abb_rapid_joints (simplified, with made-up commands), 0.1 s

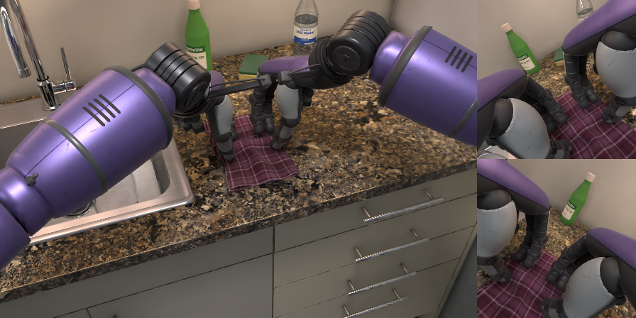R joints 52 12 -49 76 31 -66 38, 927 -19 28, 0 21 -98, 98 19 4, 33, tips 27 50 217, 41 110 220, 11 109 218, -17 72 110, -37 69 100. L joints 59 23 -65 83 35 -63 56, 919 86 28, 3 -20 -98, -100 5 -4, 32, tips 27 -51 217, 42 -109 220, 11 -109 218, -17 -72 108, -38 -70 98. Torso joints 588. Camera 113 202 713, 73 -13 -67, -21 -98 -4
T_ROB_R: MoveAbsJ [52.2,11.9,-49.3,76.3,30.8,-65.7,37.8], v10, fine, tool0;
T_ROB_R: g_MoveTo 33.2;
T_ROB_R: Set_thumb [26.9,50.3,217.4];
T_ROB_R: Set_index [41.2,110.4,219.9];
T_ROB_R: Set_middle [11.3,109.0,218.5];
T_ROB_R: Set_ring [-17.4,71.8,110.4];
T_ROB_R: Set_little [-37.4,69.4,99.9];
T_ROB_L: MoveAbsJ [59.2,23.1,-64.6,83.0,35.1,-63.1,56.5], v10, fine, tool0;
T_ROB_L: g_MoveTo 31.8;
T_ROB_L: Set_thumb [26.9,-50.7,217.0];
T_ROB_L: Set_index [41.9,-108.9,219.7];
T_ROB_L: Set_middle [11.0,-108.6,218.1];
T_ROB_L: Set_ring [-17.1,-71.6,107.5];
T_ROB_L: Set_little [-37.6,-69.8,97.7];
Set_torso [588.0];

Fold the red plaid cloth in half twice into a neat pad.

T_ROB_R: MoveAbsJ [52.1,11.8,-49.4,75.9,30.9,-65.6,37.7], v30, fine, tool0;
T_ROB_R: g_MoveTo 67.0;
T_ROB_R: Set_thumb [25.9,32.8,217.9];
T_ROB_R: Set_index [41.2,127.2,219.3];
T_ROB_R: Set_middle [11.3,130.2,219.1];
T_ROB_R: Set_ring [-17.4,71.9,113.0];
T_ROB_R: Set_little [-36.5,68.1,102.7];
T_ROB_L: MoveAbsJ [59.1,23.0,-64.7,82.5,35.3,-63.0,56.4], v40, fine, tool0;
T_ROB_L: g_MoveTo 66.1;
T_ROB_L: Set_thumb [26.0,-33.0,218.2];
T_ROB_L: Set_index [41.3,-126.1,219.7];
T_ROB_L: Set_middle [11.0,-129.9,219.2];
T_ROB_L: Set_ring [-17.0,-68.9,113.3];
T_ROB_L: Set_little [-36.8,-67.3,101.6];
